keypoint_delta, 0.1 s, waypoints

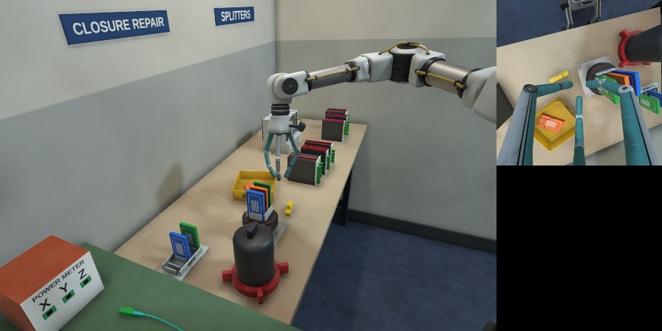R 78 496 867, -3 98 -21, -95 -10 -30, 31, tips 0 -22 200, 19 11 200, -18 11 199. Base. Camera 669, -3 46 89, 100 6 0

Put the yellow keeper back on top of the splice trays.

R537586549492484436480492488t500500500i500500500m500500501 B500500500
